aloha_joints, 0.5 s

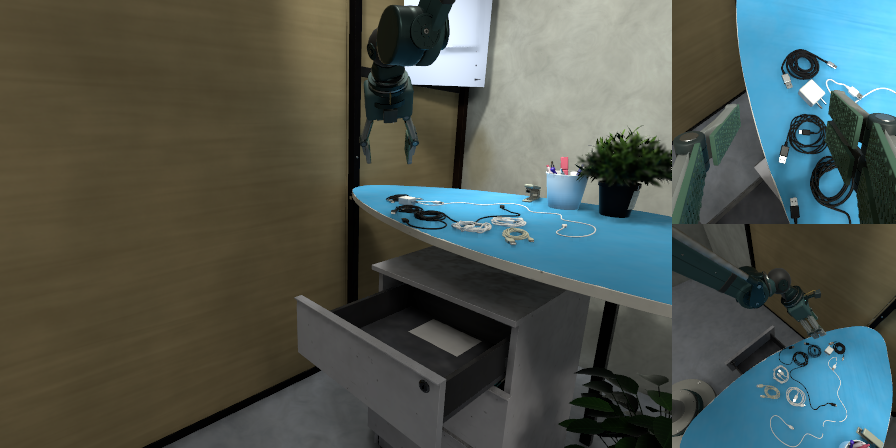R joints -24 42 139 -20 57 -155, 996 338 901, 61 -4 -79, 6 -99 10, 94. Torso joints 163. Camera -111 368 998, 96 10 -26, 10 -99 0
[-0.423, 0.732, 2.422, -0.351, 1.002, -2.710, 0.57, 0.163]

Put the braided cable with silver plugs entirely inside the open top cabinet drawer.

[-0.357, 0.905, 2.334, -0.328, 1.043, -2.757, 0.55, 0.163]
